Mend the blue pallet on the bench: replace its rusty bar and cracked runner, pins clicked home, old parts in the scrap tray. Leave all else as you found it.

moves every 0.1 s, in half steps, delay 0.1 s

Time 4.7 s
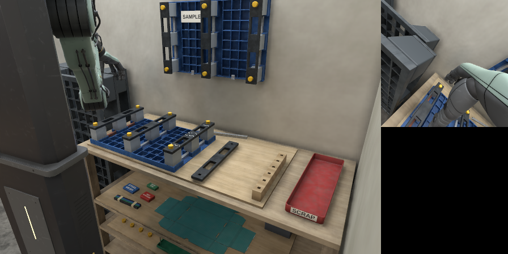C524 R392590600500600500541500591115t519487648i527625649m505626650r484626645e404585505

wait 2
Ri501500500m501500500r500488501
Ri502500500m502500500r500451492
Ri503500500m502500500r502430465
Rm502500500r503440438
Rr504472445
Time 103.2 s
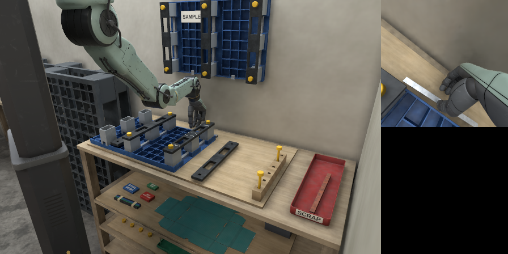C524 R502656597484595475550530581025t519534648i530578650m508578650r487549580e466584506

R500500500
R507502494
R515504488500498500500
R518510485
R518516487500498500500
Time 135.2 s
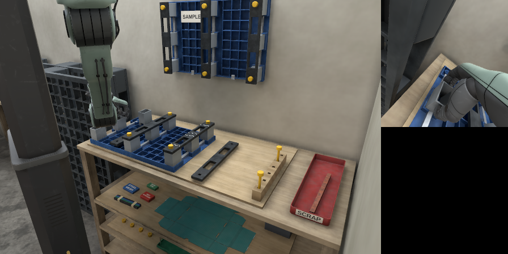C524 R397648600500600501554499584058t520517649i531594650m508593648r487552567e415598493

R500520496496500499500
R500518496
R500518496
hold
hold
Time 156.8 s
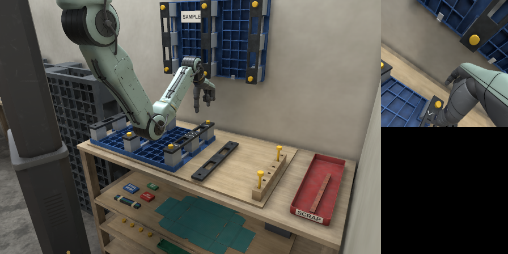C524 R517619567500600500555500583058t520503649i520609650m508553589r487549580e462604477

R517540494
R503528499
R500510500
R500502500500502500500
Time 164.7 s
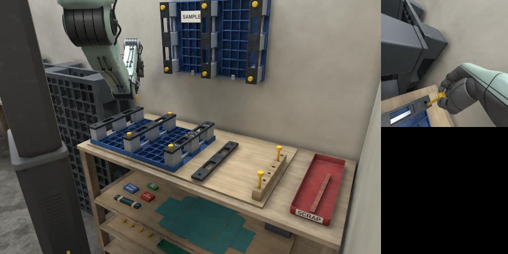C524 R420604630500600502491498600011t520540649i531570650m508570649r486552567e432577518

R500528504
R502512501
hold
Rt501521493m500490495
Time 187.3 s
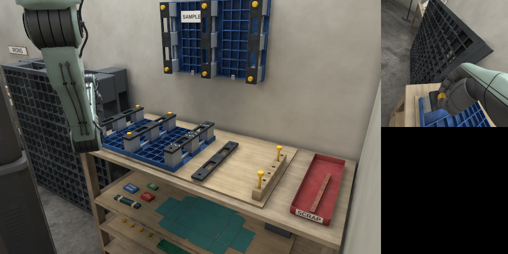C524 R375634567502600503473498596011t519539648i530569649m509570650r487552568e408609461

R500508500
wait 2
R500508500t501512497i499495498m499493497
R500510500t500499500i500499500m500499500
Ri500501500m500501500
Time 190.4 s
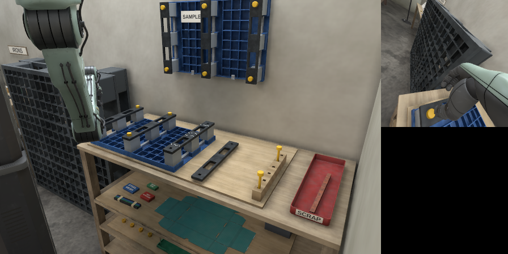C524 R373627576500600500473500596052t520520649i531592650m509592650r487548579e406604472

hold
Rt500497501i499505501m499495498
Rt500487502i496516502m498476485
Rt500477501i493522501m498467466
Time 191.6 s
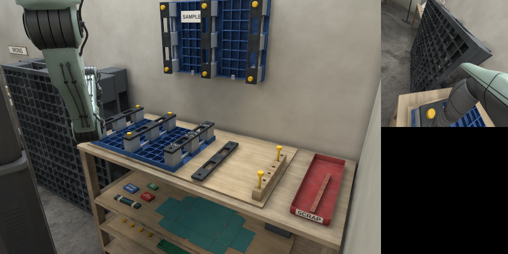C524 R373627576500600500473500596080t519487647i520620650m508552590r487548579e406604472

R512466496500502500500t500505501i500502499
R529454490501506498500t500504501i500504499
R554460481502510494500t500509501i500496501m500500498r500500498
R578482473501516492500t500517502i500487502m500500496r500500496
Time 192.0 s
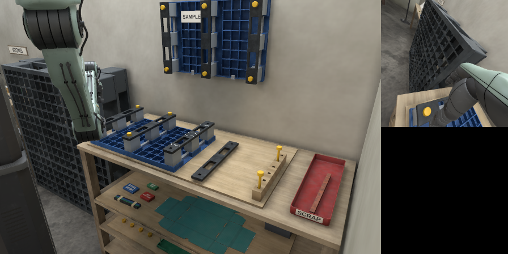C524 R376620575501600501475499597070t520495649i520616651m508552589r487548579e406604473

R593500468499518491500t500519502i500484503
R598506466499520491500t500491498i500508497m500500502r500500502
R600508465500520489500i500514497m500500504r500500504
R600508465500520489500i500514497
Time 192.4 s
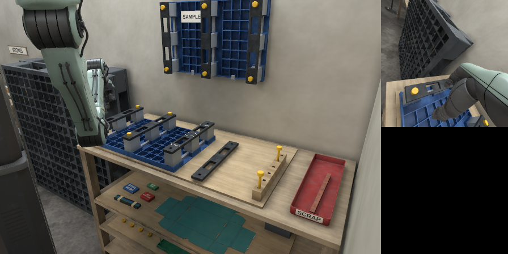C524 R395618568506600501488500599049t519510651i520604653m508552586r487548576e411607467

R600506465500520489500
R600506465500520489500
R602508467500520489500
R602508467498520489500
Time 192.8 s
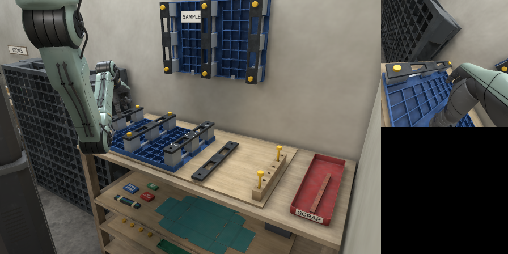C524 R418620561514599500503499600072t519494649i520618650m508552590r487548580e417610459

R600508467497520490500
R600506467498520489500
R600506467498520489500
R600506467497520490500
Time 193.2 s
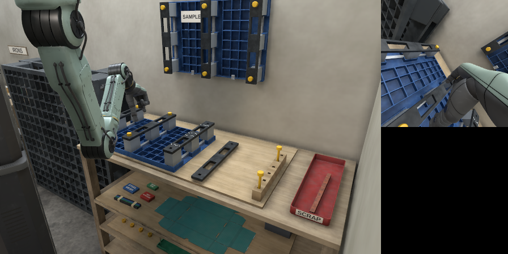C524 R441621553520598497518500598072t519494649i520618650m508552590r487548580e421612453

R600506467495520490500
R600508467496520488500
R599508468497520490500
R599506468495520490500
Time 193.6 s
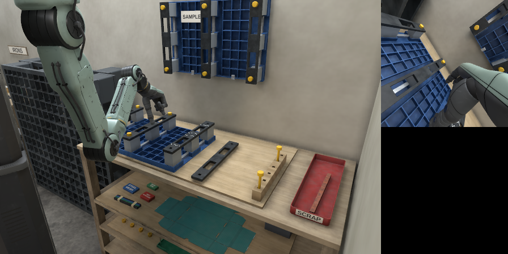C524 R463622545526596491533500594072t519494649i520618650m508552590r487548580e424612451

R599506468495520490500
R599508468495520490500
R592516470495518490500
R577530475496516492500
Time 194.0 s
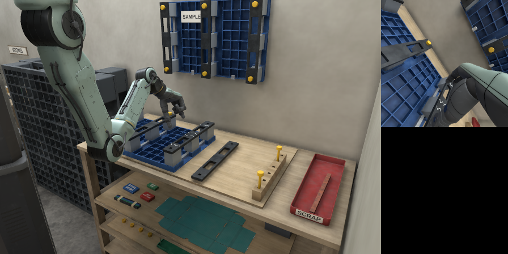C524 R486624538530594483547501588072t519494649i520618650m508552590r487548580e429612451

R555540484498510493500
R528546493500504496500
R508538496499502497500
R500518500
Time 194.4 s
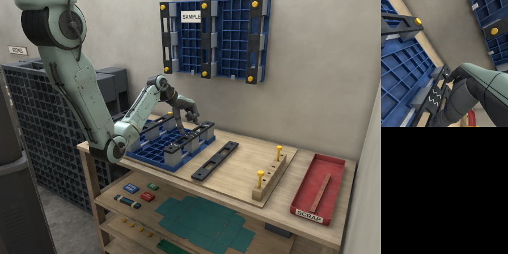C524 R499633533532592479555500584072t519494649i520618650m508552590r487548580e430612448

R497506501
hold
R500500500
hold
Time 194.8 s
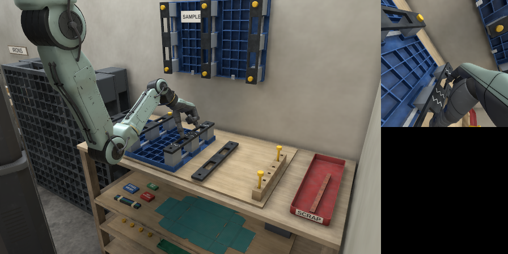C524 R499635534533592478555500584072t519494649i520618650m508552590r487548580e429612448

hold
R503512499t500504500i500497500
R504526500t500508500i500493500
R503528499t500510500i500490500
R500524500t500511500i500490500
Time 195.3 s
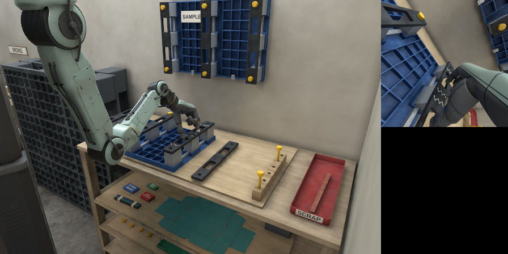C524 R499638533533592478555500584064t520500649i520613650m508552590r487548580e429613447

R500514500t500511500i500490500
Rt500511500i500490500
Rt500511500i500489500
Rt500506500i500495500m500500499r500500499
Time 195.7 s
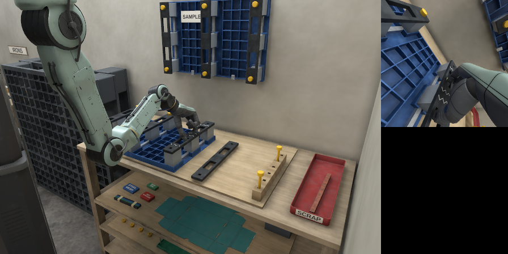C524 R499641533533592478555500584048t520510649i520602650m508552590r487548580e429613446

Rt501520499i502481499m500500497r500500497
Rt502535495i503467495m500500496r500500496
Rt503538493i504463493m500500496
R500498500t503541492i505461492m500500496r500500497
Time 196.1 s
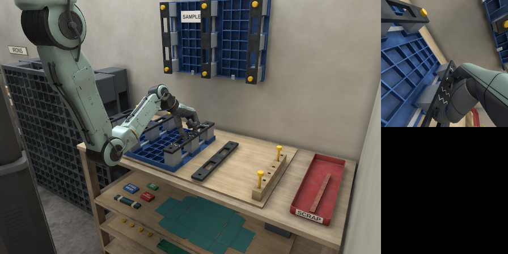C524 R499641533533592478555500584045t519512649i519600650m508553586r487548576e429613446

R500488500i505461492m500500496r500500497
R500476500m500500496r500500497
R503476499m501500496r500501497
R505482498m501500496r500501497
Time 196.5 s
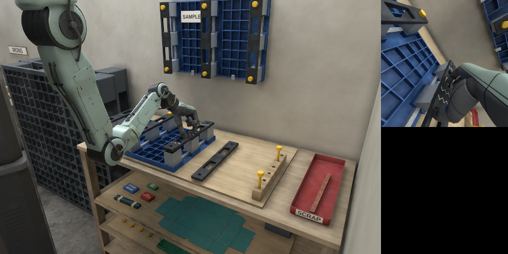C524 R499638533532592478555501584045t519513649i521600650m508553581r487549572e429613447

R503486499
Rm500501497r500501497
R500496500
hold
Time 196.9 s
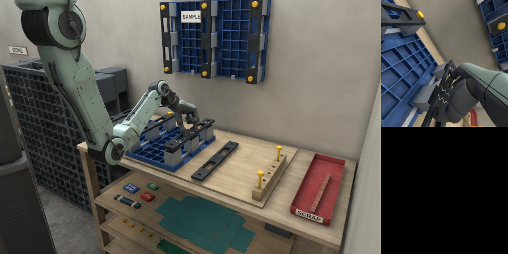C524 R500636533533592479555500584045t519512649i521600650m508554577r487550569e430613447

Rm500501499r500502498
R500490500
R500480500
R500464500
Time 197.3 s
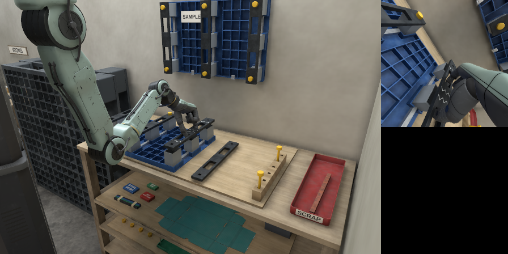C524 R500634533533592479555500584046t519512649i521600650m508554576r487552567e430612448

R500456500
R500462500
R500474500
R500486500
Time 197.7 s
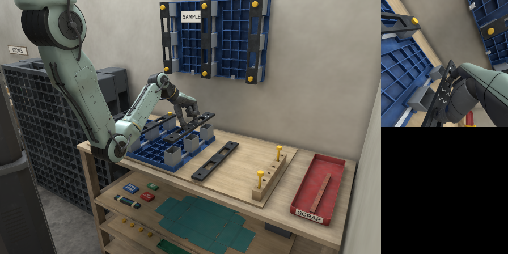C524 R500627533533592479555500584046t519512649i521600650m508554576r487552567e431612450

hold
hold
Rt504540492 B501500500
B507500500
B517500500
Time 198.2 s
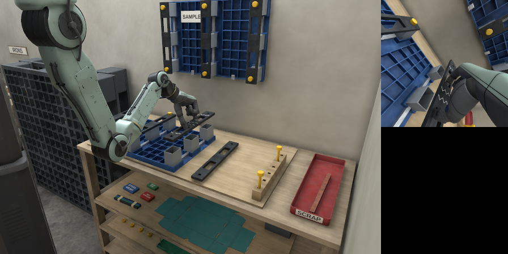C524 R500626533533592479555500584046t520512649i521600650m508554576r487552567e432612452

R502500501 B522500500
B516500500
hold
hold
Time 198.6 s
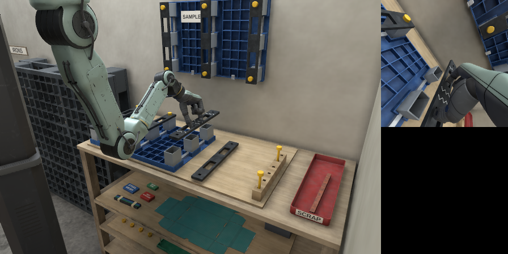C524 R507627538532592478555501584046t520512649i521600650m508554576r487552567e438612455

hold
hold
hold
hold
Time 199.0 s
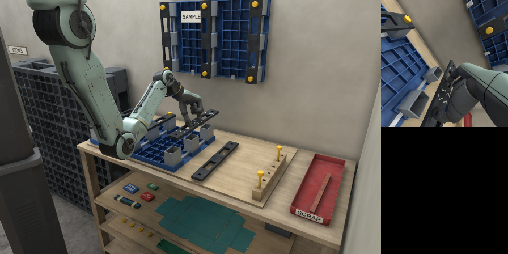C524 R505626537533592479555500584046t520512649i521600650m508554576r487552567e437612455

hold
hold
hold
hold
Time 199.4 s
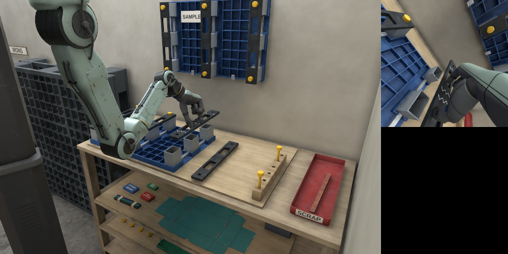C524 R506626537533592479555500584046t520512649i521600650m508554576r487552567e438612455

R510496495
R520492486
R540492472
R562496459499500497500
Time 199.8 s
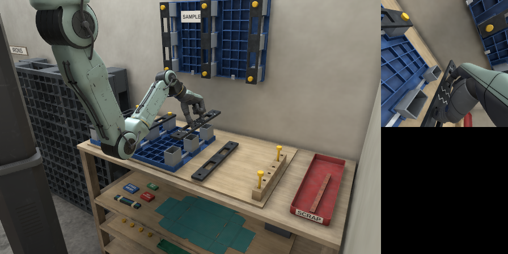C524 R508626536533592478555500584046t521512649i521600650m508554576r487552567e438612455

R578498450
R584498446
R587498445499502497500
R587498445
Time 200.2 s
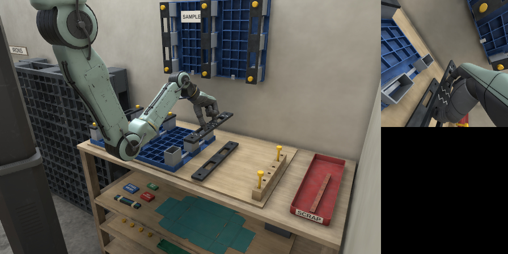C524 R525626525533592478555500584046t521512649i521600650m508554576r487552567e443611453

R587496445499500497500
R587496445499500497500
R587498445499502497500
R587496445498502495500
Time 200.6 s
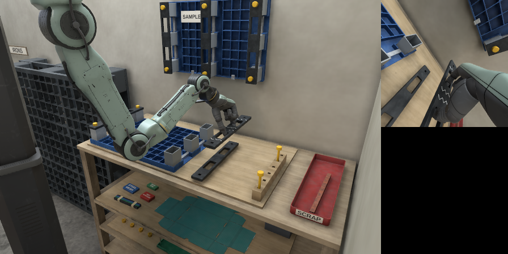C524 R547626511534591477555500583046t521512649i521600650m508554576r487552567e453609451

R585496444
R584496446
R586496446499500497500
R587498445
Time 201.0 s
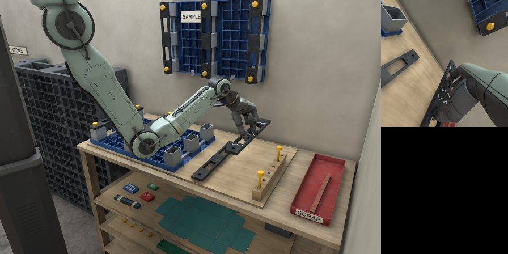C524 R564626500536590476556500583046t521512649i521600650m508554576r487552567e461607450

R585498444500502496500
R585496444
R586496446
R586496446497500497500
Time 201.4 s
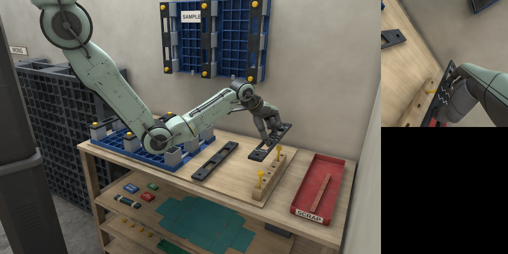C524 R583626488537590475557500582046t521512649i521600650m508554576r487552567e473601448

R584504446
R583514448500500496500
R575534453500502496500
R564556460
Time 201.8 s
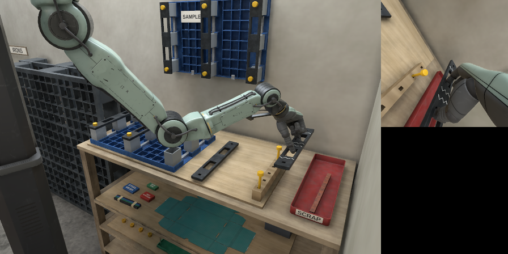C524 R605629474538588473557500582046t521512649i521600650m508554576r487552567e489591444

R545574472
R528580483
R513568494
R503550499
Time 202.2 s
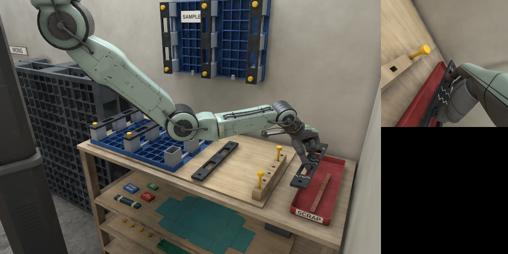C524 R614643468538588473557501582046t521512649i521600650m508554576r487552567e494587442

R499526504
hold
R499498504
hold
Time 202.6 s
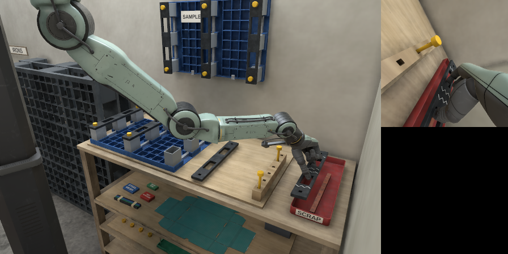C524 R615650468539588473557500582046t521512649i521600650m508554576r487552567e495586442

hold
hold
R492502505
R486508508500498500500
R489520507
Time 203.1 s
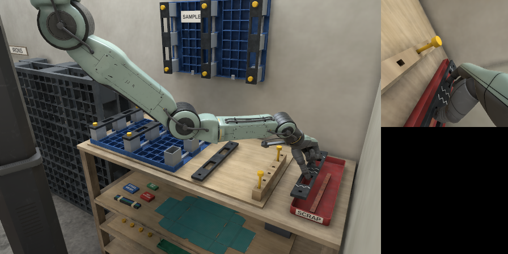C524 R614651468539588473557500582046t521512649i521600650m508554576r487552567e494587442

R497528503
R500534500499500502500
R500534500
R496542499
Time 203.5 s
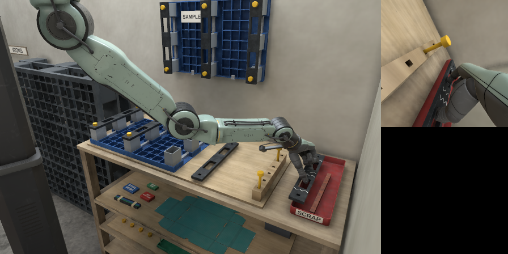C524 R614656469539588473557500582046t519512649i520600650m508554576r487552567e496585443

R492544499
R492544499t505540492
hold
hold
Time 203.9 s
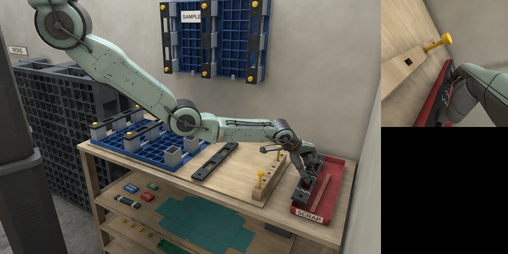C524 R614657469540588474557498582046t516512649i518600650m508554576r487552567e497584443

R490528498
R490514498
R494504498496500500500
R499498497495500496500
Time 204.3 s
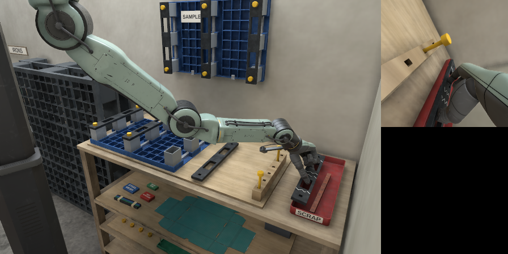C524 R614656469539588474557499582046t517513649i519600650m508554576r487552567e495586443

R506498496492500493500
R513502494491502490500
R511498498495502492500
R504496500
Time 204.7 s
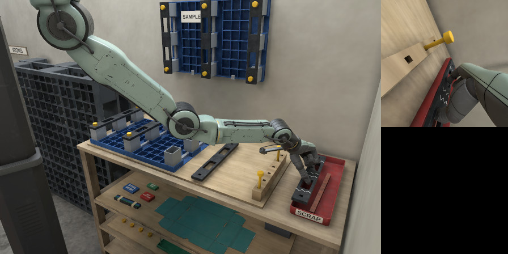C524 R616656468544585470558499581046t518512649i521600650m508554576r487552567e494586443

hold
hold
hold
hold
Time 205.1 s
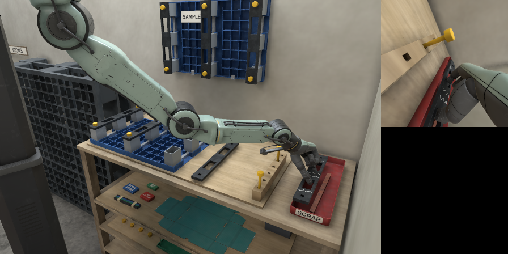C524 R616656468544584469558499581046t518512649i521600650m508554576r487552567e494586443

R503504499
R505512498
R503518499503498499500
R500520500
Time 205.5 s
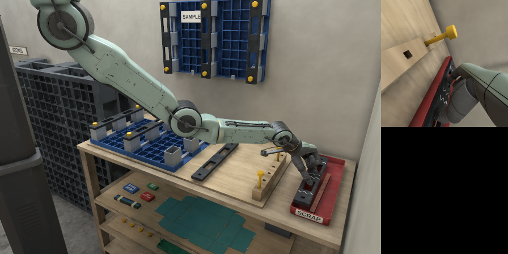C524 R617658468544584469558499582046t518512649i521600650m508554576r487552567e496585443

R500518500500500500500
R500514500
R497510501
hold
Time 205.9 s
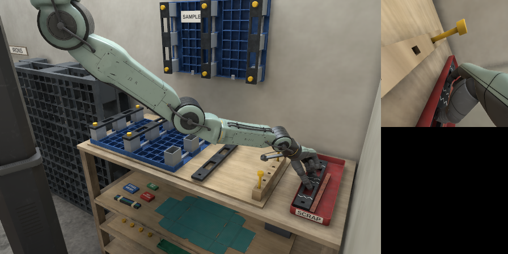C524 R617662468545584470558499582046t519512649i521600650m508554576r487552567e498582444

Rt502540492
hold
R500502500t501531495i502470495
R500500500t501510500i501490500
Rt501500500i501500500
Rt501499500i501500500
Ri500501500
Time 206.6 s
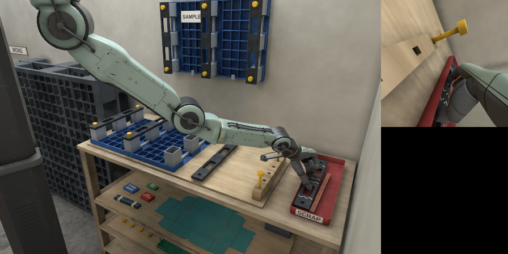C524 R617662468545584470557498582048t518511649i521601650m508554576r487552567e498582444

R500500500t500499500
Rt500498500i500502500
R500498500t501493500i500507500m500499504r500498504
R500496500t501489500i499512500m500498508r500497507
R500494500t501489500i499512500m500498509r500497508
R500488500t500491500i499510500m499499508r500498507
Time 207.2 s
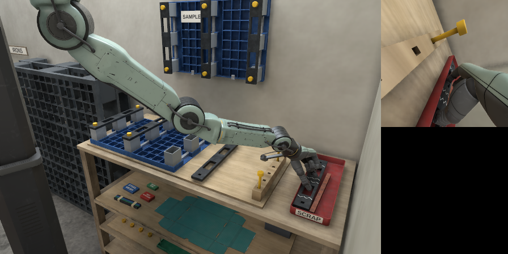C524 R617662468545584470557499582059t519504649i520610650m508553580r487550571e498582444

R498478499t500494500i500506500m499500506r500499505
R500466500i500502500r500500504
R500452500i500499500
R500442500
